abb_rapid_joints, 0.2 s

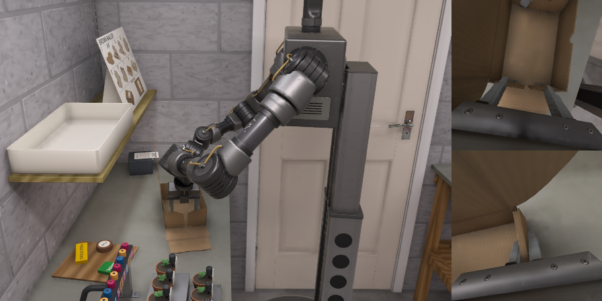R joints 31 16 -57 71 -27 -50 64, 565 -106 28, 43 14 -89, 32 -95 0, 9. L joints 40 27 -65 89 -62 -31 50, 464 105 88, 11 -37 -92, -97 -24 -2, 75. Torso joints 939. Camera 141 1475 871, 11 -92 -37, -99 -13 1
T_ROB_R: MoveAbsJ [31.0,16.2,-57.1,71.1,-27.4,-49.6,64.3], vmax, fine, tool0;
T_ROB_R: g_MoveTo 8.6;
T_ROB_L: MoveAbsJ [40.2,27.2,-65.4,89.4,-61.5,-31.1,49.8], vmax, fine, tool0;
T_ROB_L: g_MoveTo 75.2;
Set_torso [938.9];

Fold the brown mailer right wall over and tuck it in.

T_ROB_R: MoveAbsJ [31.3,15.5,-57.3,67.9,-26.4,-47.1,63.2], vmax, fine, tool0;
T_ROB_R: g_MoveTo 0.0;
T_ROB_L: MoveAbsJ [40.2,26.3,-65.7,86.6,-61.4,-30.1,48.8], vmax, fine, tool0;
T_ROB_L: g_MoveTo 76.2;
